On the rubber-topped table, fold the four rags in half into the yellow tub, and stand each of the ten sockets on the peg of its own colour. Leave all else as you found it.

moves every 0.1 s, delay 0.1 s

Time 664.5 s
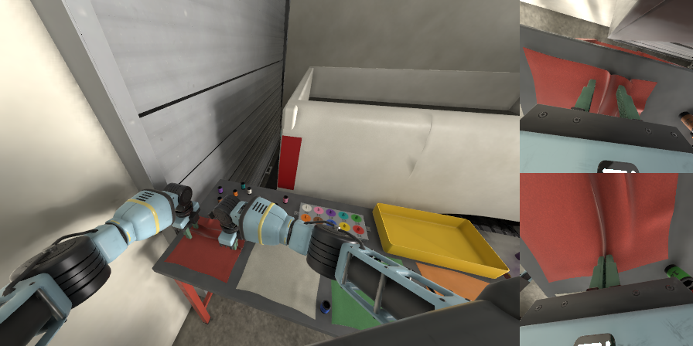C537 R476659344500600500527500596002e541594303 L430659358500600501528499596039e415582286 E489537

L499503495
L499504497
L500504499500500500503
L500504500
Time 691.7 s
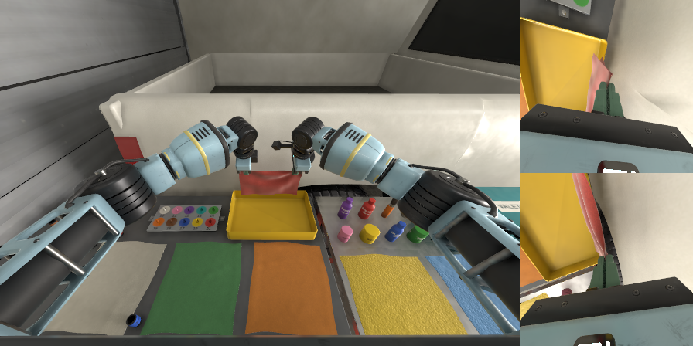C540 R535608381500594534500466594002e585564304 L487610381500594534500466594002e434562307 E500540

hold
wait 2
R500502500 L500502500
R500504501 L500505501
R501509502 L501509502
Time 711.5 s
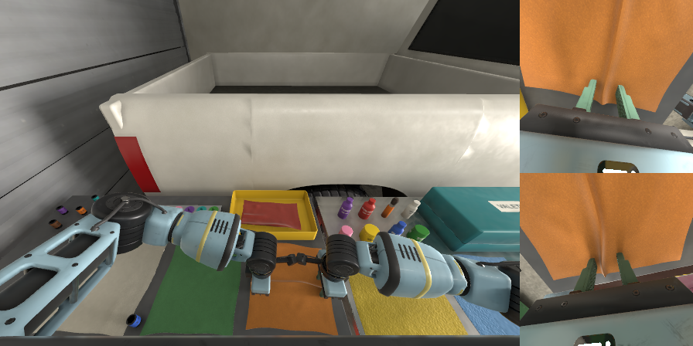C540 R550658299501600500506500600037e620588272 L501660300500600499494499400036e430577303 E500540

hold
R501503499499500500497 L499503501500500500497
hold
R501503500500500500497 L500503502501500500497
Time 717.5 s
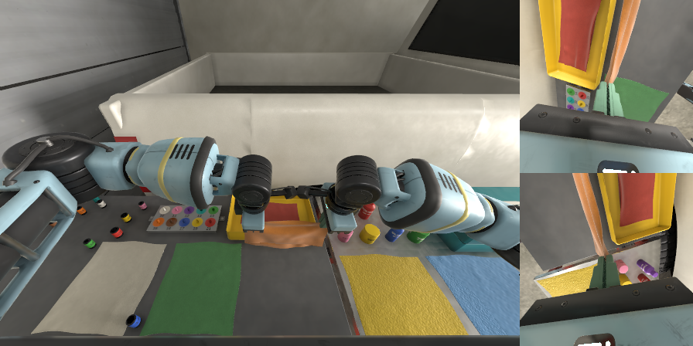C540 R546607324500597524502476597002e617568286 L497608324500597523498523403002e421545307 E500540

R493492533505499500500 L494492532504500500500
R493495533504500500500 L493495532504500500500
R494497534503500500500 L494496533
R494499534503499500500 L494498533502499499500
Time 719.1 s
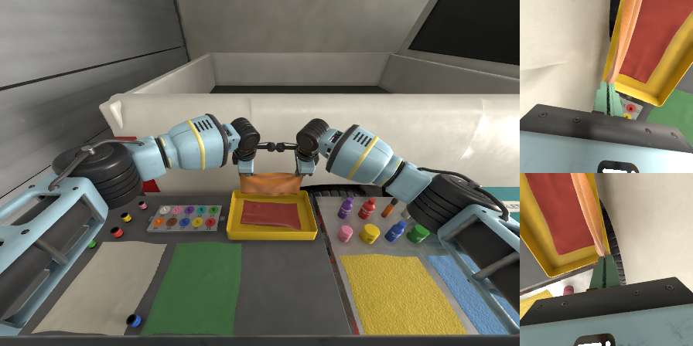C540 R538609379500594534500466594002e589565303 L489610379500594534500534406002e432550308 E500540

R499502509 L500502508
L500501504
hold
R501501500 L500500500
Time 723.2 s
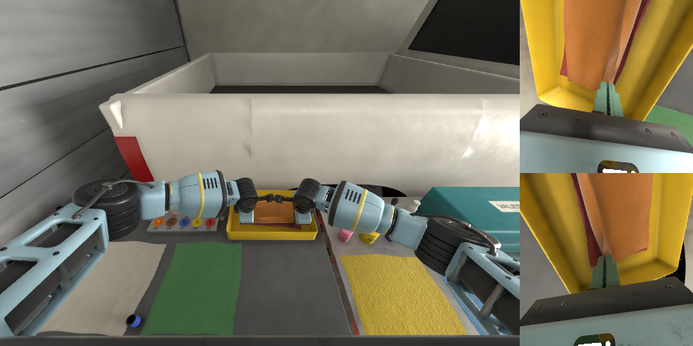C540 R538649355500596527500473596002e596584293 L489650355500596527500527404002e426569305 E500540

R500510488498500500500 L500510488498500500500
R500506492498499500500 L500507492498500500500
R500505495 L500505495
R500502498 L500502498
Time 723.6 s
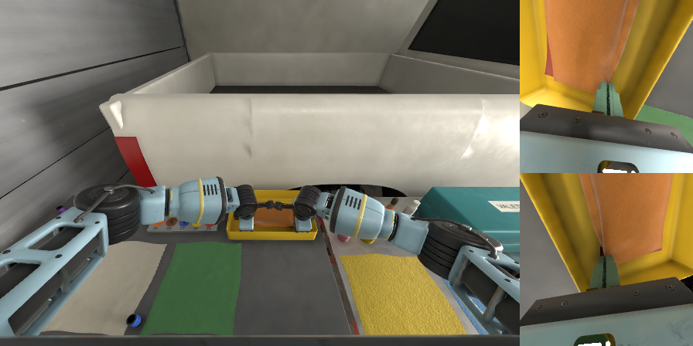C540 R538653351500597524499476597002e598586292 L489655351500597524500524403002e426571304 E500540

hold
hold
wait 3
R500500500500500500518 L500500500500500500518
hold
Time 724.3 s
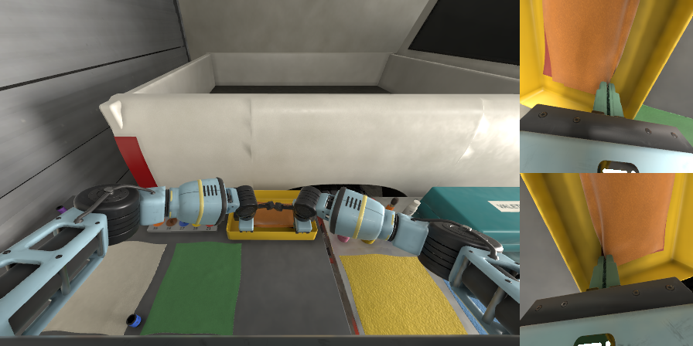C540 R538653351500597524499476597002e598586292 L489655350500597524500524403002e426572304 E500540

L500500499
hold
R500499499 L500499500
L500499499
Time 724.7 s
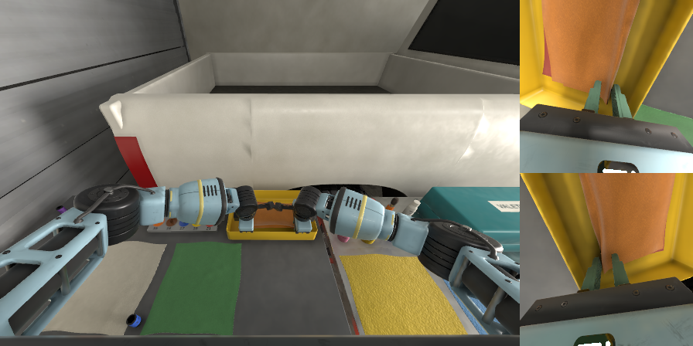C540 R538653351500597524499476597020e598586292 L489655350500597524500524403020e426572304 E500540

R501499499 L500498499
R501498499 L500498499
R500496499 L500496499
R499492499499500500500 L500493499499500500500
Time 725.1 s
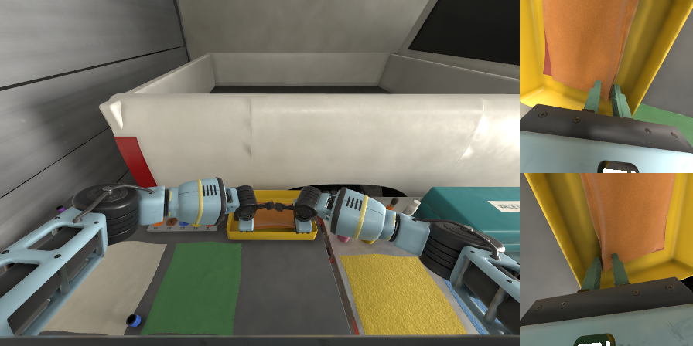C540 R538653350500597524499476597020e598586291 L489654350500597524500524403020e425571304 E500540

R500486499 L500487499
R500480499498500500500 L500480499498500500500e497486503
R500475498497500500500 L500474498497500500500e496482504
R500470497497500500500 L500469497497500500500
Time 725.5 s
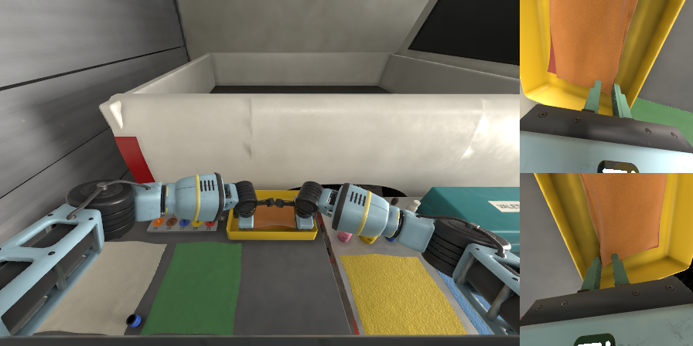C540 R538647350500597523499477597020e599583292 L489648349500597522500522403020e424568305 E500540

R500471496496500499500 L500470496496500500500
R500477498 L500477497
R500487499498500500500 L500488498498500500500
L500495499
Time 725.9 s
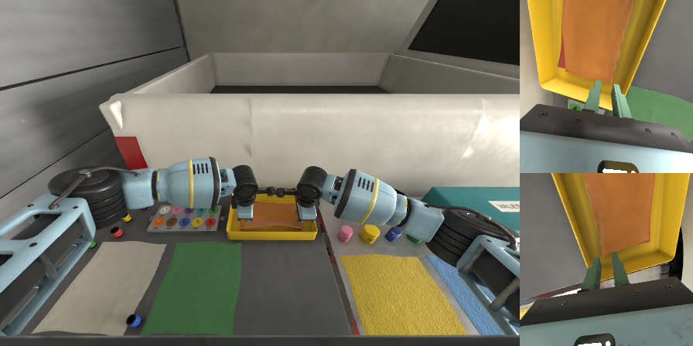C540 R538635348501598518499482598020e600578294 L489636348500598518500518402020e422561306 E500540

R500499500
hold
hold
R494500496499500500538 L494500496500500500538
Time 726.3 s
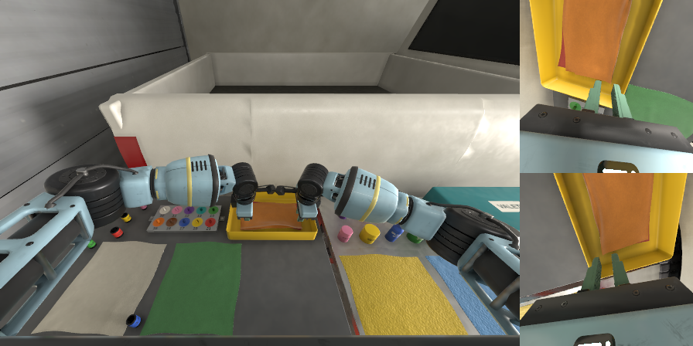C540 R538634348500598517499483598020e600578294 L489635348500599517500517401020e422561306 E500540

R487500491 L487500491499500500500
R477500483498500500500 L477501484498500500500
R468501477498500500500 L468501477498500500500
R463501473497500500500 L463501473497500500500e462494487
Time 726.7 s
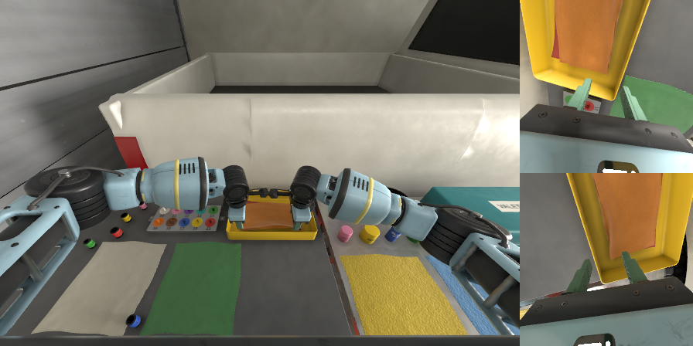C540 R530634343500599515499485599058e597579295 L481635342500599515500515401058e415560304 E500540

R461500472497500500500 L462501471497500500500e462493485
R461501472497500500500 L462501471497500500500
R461504471497500500500 L461504471496500501500
R462505472497500500500 L462505471496500501500
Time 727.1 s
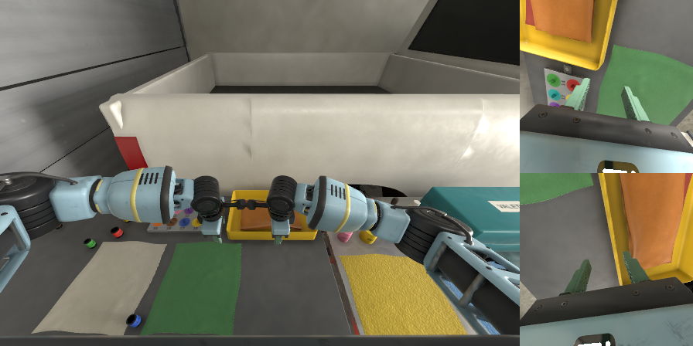C540 R515634332500599511499489599058e587582298 L467636331501599512500512401058e398559298 E500540

R463507471497500500500e470507503 L463508470497500500500
R464510470497501500500 L464511470497501500500
R465512470497501500500 L464513470496501500500
R466515469497500500500 L465515469496500500500
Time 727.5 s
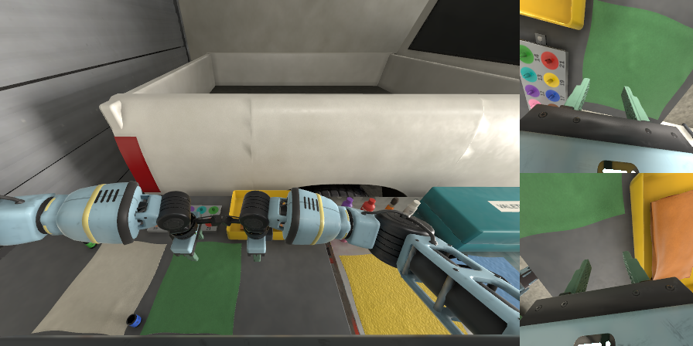C540 R497638318500600507500493600058e574586299 L448639316500600506499506400058e383559287 E500540

R466516469497500500500 L466516470497500501500
R468515471497501500500 L467516471497501501500e478500473
R470514473497500500500 L470515473497501500500e480498474
R478511480498500500500 L478511480498500500500
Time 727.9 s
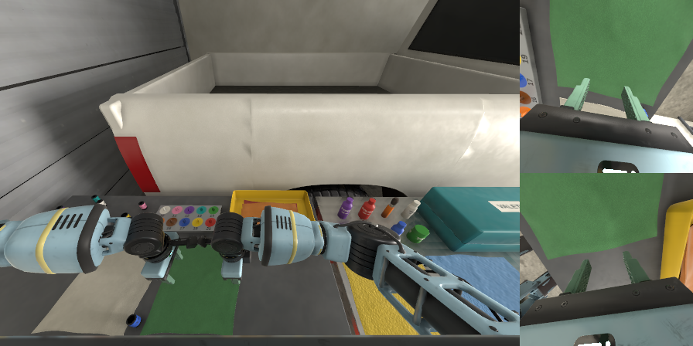C540 R482645304501600502501498600058e560592296 L434646303500600502499502400058e371560274 E500540

R486506488 L486507487498500500500
R494503494499500501500 L493503494
hold
hold
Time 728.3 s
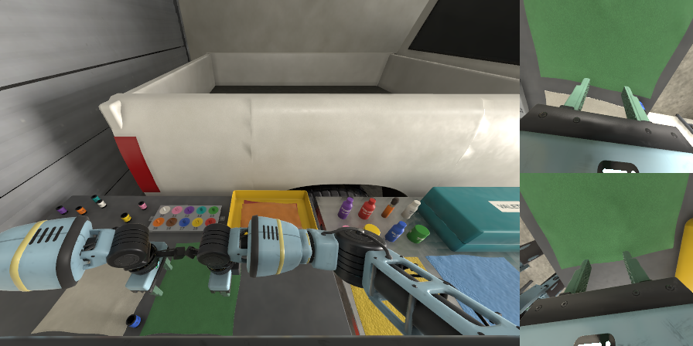C540 R477647299500600500501500600058e553594294 L428649298500600500498500400058e366560267 E500540

hold
R500504500 L500504501
R500509501 L500509500
R501515502 L501515500
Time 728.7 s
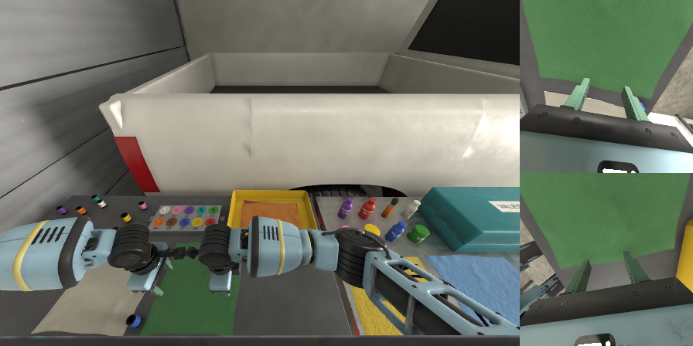C540 R477648300500600500501500600058e553595294 L428649298500600500499500400058e367560267 E500540

R501517502 L501518500
R501516501 L500516500
R500513501 L500512500
R500510500 L500509500
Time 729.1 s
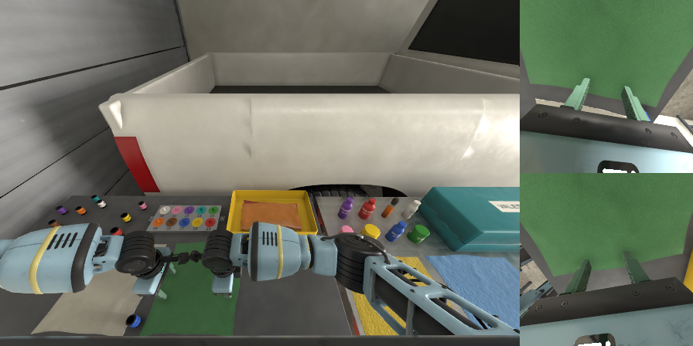C540 R477656300500600500501500600058e553597292 L428657298500600499498499400058e368563269 E500540

R500507500 L500508500
R500505500 L500506501
R500504500 L500504501
hold
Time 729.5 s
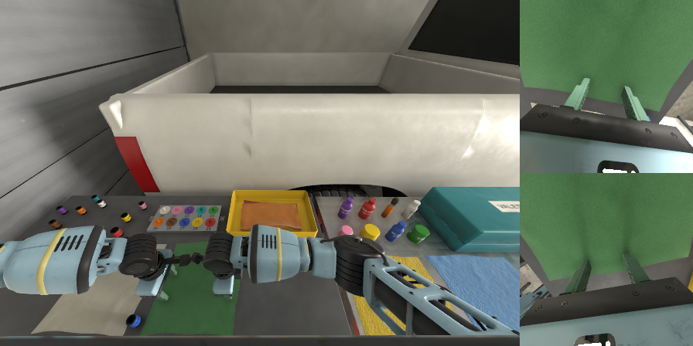C540 R477658301500600500501500600058e553598291 L428659298500600499498499400058e369565270 E500540

hold
R500503499500500500497 L500503500501500500497
hold
R500503500500500500497 L500503501500500500497
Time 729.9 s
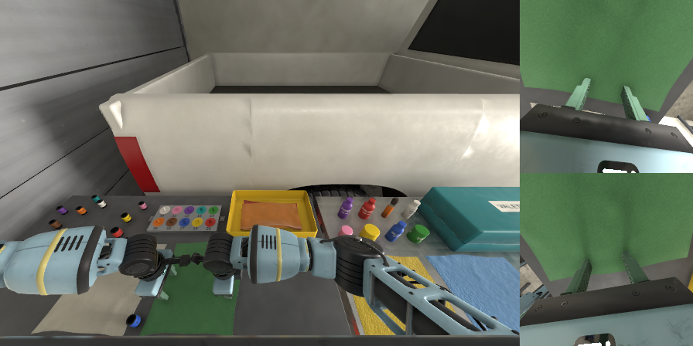C540 R477658300500600500501500600056e553598292 L428659298500600500498500400056e369565270 E500540

hold
R500503501500500500497 L500503502501500500497
hold
R500503501500500500497 L499503501500500499497
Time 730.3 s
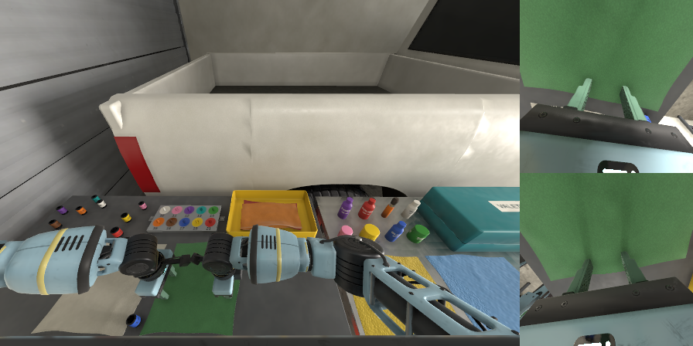C540 R477658300500600500501500600052e553598292 L428659298500600499498499400052e369565270 E500540

hold
R500503501500500500497 L499503501501500500497
hold
R500503501500500500497 L499503501500499500497
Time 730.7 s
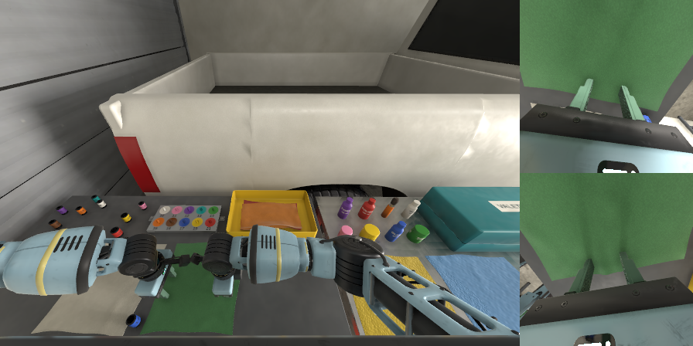C540 R477658300500600500500500600048e553598292 L428659298500600500498500400047e369565270 E500540

hold
R500503501500500500497 L499503502501500500497
hold
R500503500500501500497 L499503501500500500497
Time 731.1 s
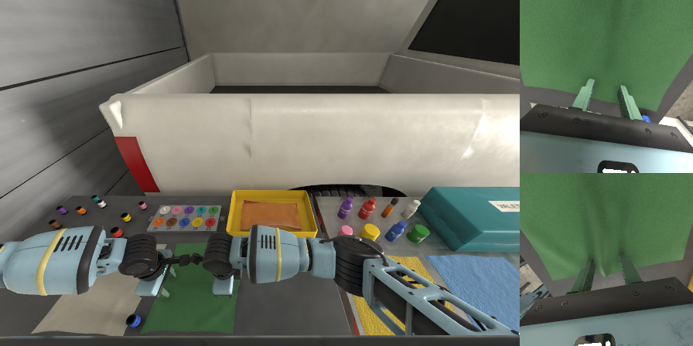C540 R477658300500600500500500600044e553598292 L428659298500600500499500400043e369565270 E500540

hold
R501503501500500500497 L499503501501500500497
hold
R500503501500500500497 L499503501500500500497
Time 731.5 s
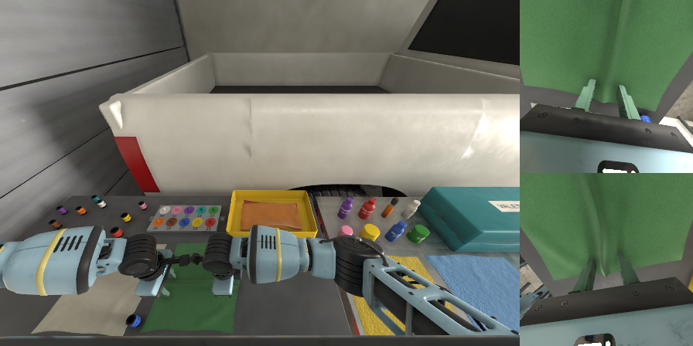C540 R477658300500600500501500600039e553598291 L428659298500600500499500400039e369565269 E500540

hold
R501503501500500500497 L499503502500500500497
hold
R501503500500500500497 L499503501501500500497
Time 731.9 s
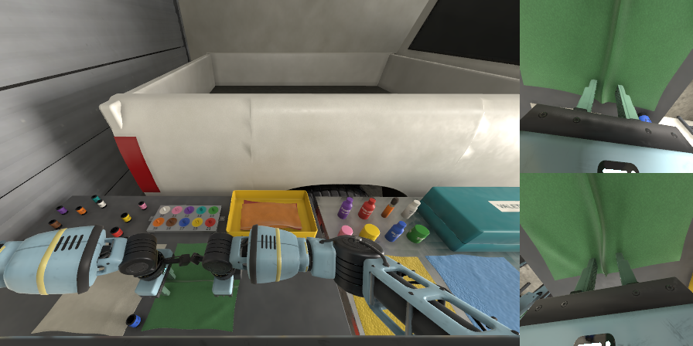C540 R477658300500600500501500600035e553598291 L428659298500600499499499400034e369565270 E500540

hold
R501503501500500500497 L499503500500500500497
hold
R501503501500500499497 L499503501500500500497
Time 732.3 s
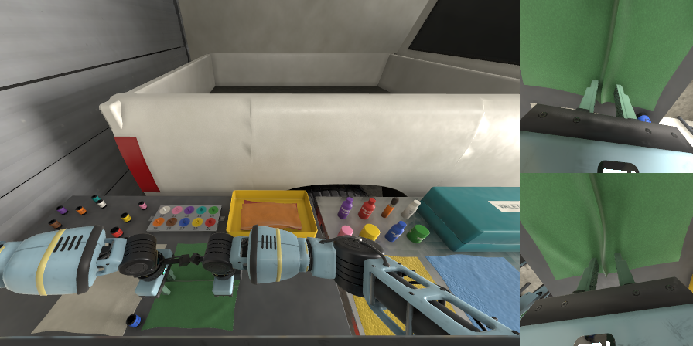C540 R477658300500600500500500600030e553598292 L428659298500600499499499400030e369565269 E500540

hold
R500503501500500500497 L499503501501500500497
hold
R501503501500501500497 L500503501500500500497
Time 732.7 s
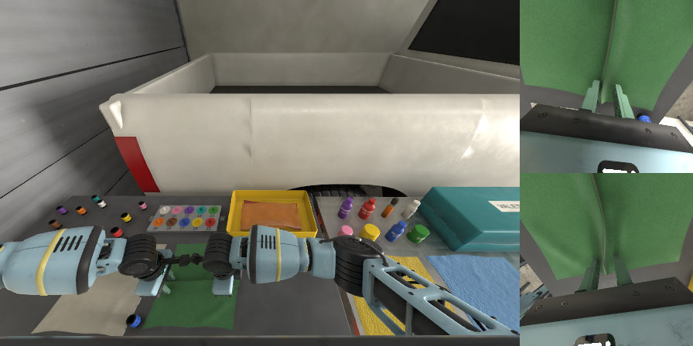C540 R477658300500600500500500600026e553598291 L428659298500600500498500400025e369565269 E500540

hold
R501503501500500500497 L499503501500500500497
hold
R501503501500500500497 L499503501501500500497
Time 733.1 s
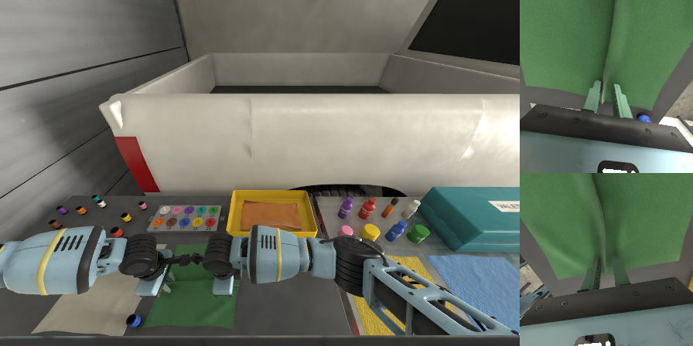C540 R477658300500600500501500600021e553598291 L428659298500600499498499400021e369565270 E500540

hold
R501503501500500500497 L499503501500500500497
hold
R500503501500500499497 L499503501500500500497
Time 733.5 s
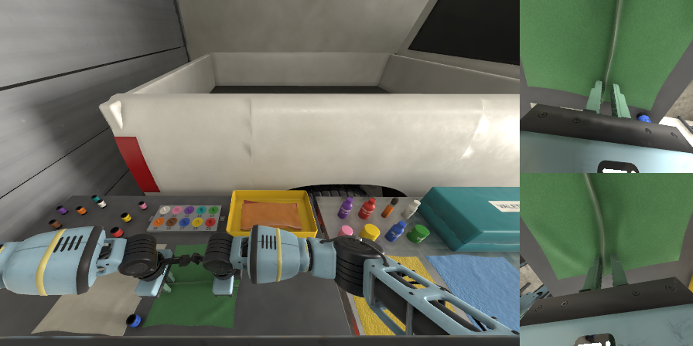C540 R477658300500600500501500600017e553598292 L428659298500600499498499400017e369565269 E500540

hold
R501503500500500500497 L499503501500500500497
hold
R501503501500500500497 L500503501501499500497
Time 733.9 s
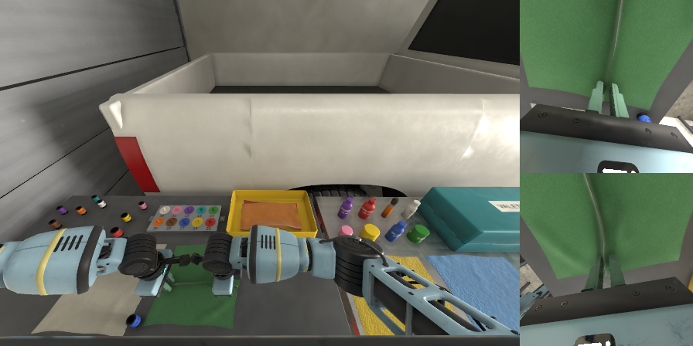C540 R477658300500600500500500600012e553598291 L428659298500600499498499400013e369565269 E500540

hold
R501503501500500500497 L499503500500500500497
hold
hold
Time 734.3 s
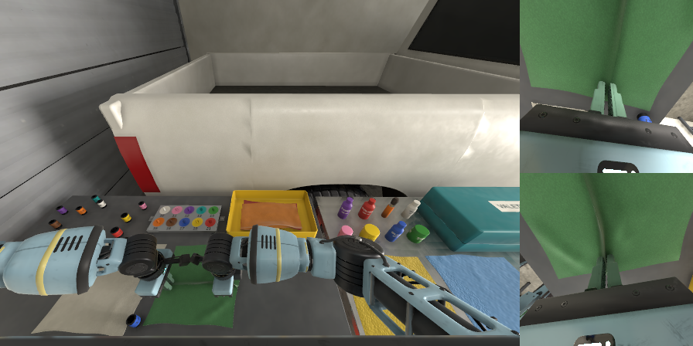C540 R477658300500600500500500600005e553598291 L428659298500600500499500400008e369565269 E500540

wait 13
R501502501 L500502500
hold
R500501501
R500499501 L500500499
R501490502501501500495 L500491500
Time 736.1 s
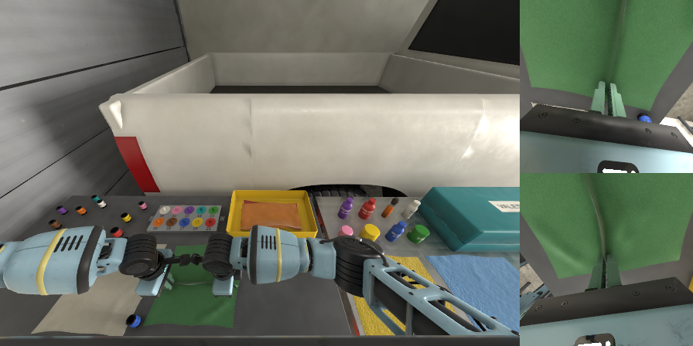C540 R477658300500600500500500600004e553598291 L428659298500600500499500400007e369565269 E500540

R501480502e502489507 L500481501501500500495
R501475501501500500500 L501475501
R501475500 L501474500
R501475501 L500474500501500500500
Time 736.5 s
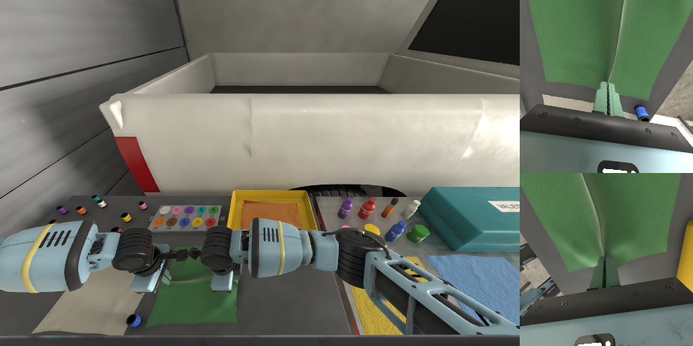C540 R477650301500600502501498600002e554595294 L429651299500600501499501400002e367562268 E500540

R501474502501500500500 L500474501e496487496
R501475502 L501475502
R502475503501500499500 L502475503501500500500
R504474505502500499500 L504474505502500500500
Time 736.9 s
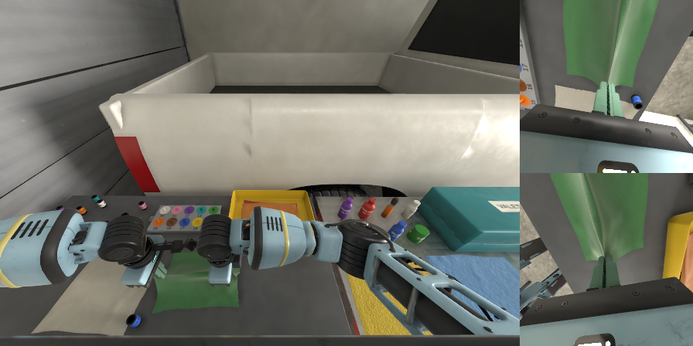C540 R478638302500600503501497600002e554591297 L429639299500600503499503400002e365557266 E500540

R505474507503500500500 L505474508503500501500
R507474510503499500500e507476512 L507474510503500501500
R509474513504499500500e508471514 L509474513504499500500
R509475514505500500500e509477511 L510475514505499500500
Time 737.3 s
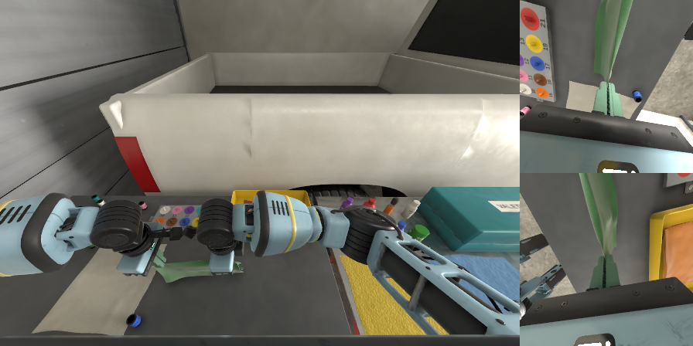C540 R480626305500600508500492600002e556584301 L432628303500600507499507400002e365553266 E500540

R510477514505500500500e510477510 L510476515505500500500
R512477517505499499500e512472510 L511476517505500500500
R513478519505499499500e513476507 L513478519506499500500
R516481521504500500500e516484504 L516481522505499500500
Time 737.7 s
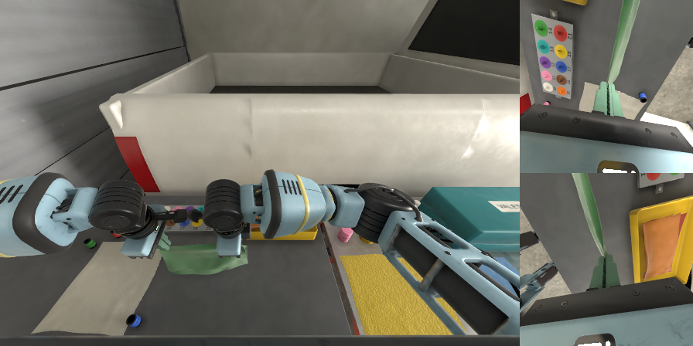C540 R485615312501599516499484599002e560572305 L437617310500599515500515401002e367549270 E500540

R518483523504500500500 L518483524504500500500
R519486526504500500500 L520486525504500500500
R520488527504500500500 L521488527505500499500
R521490527504500500500 L521489527504500499500
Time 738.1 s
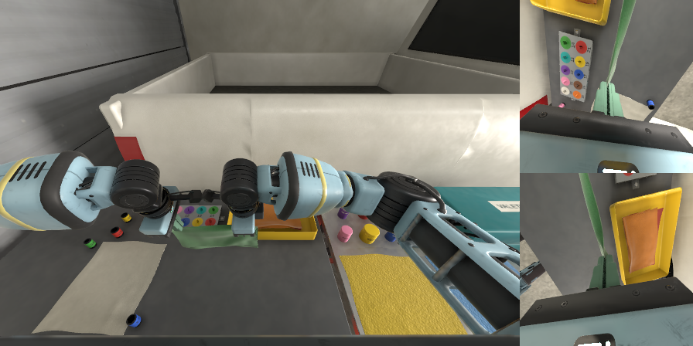C540 R493608323500598521499479598002e568566307 L445610321500598521500521402002e373546279 E500540

R521491526504500500500 L521490527504500500500e521492521
R521492526504500500500 L522492527504500500500
R522494527504500500500 L522493526503500500500
R522495527503500500500 L523495526503500500500
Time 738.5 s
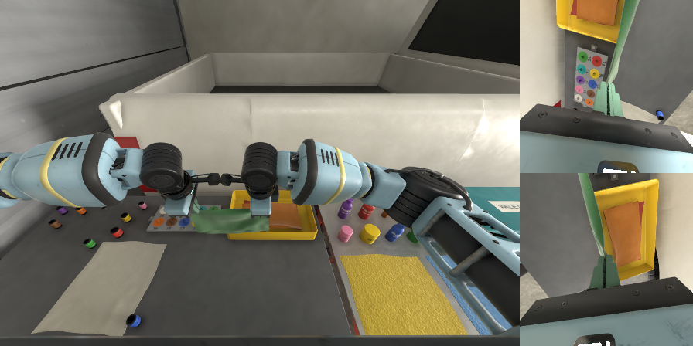C540 R503604334500596527499473596002e576563306 L454606333500596527500527404002e382543287 E500540

R522497527502500500500 L523498527
R523499526502500500500 L523499527502500500500
R523500527502500500500 L523499526503501500500
R523500526502500500500 L523499526
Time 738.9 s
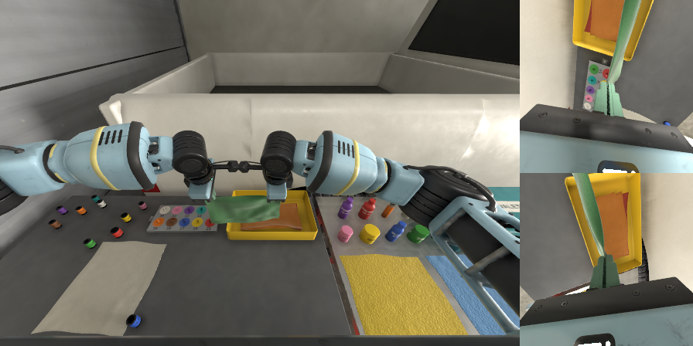C540 R513603346500595530499470595002e584561305 L464605345499596530500530404002e394543296 E500540

R523500526502500500500 L523499526502500499500
R523500527503501500500 L523500526e528499512
R522500527 L522501527502500500500
R521502527502500500500 L521501527503500500500
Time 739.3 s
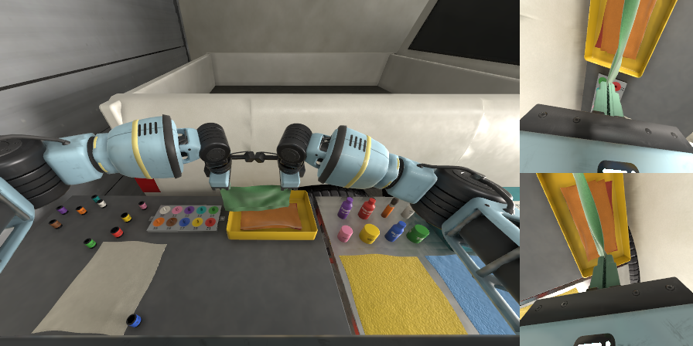C540 R523603358501594533500467594002e589561304 L474605357500595532500532405002e406544302 E500540

R518505526 L519504526
R515504525 L516504526
R514504524501500500500 L514505525
R512506524 L512507524
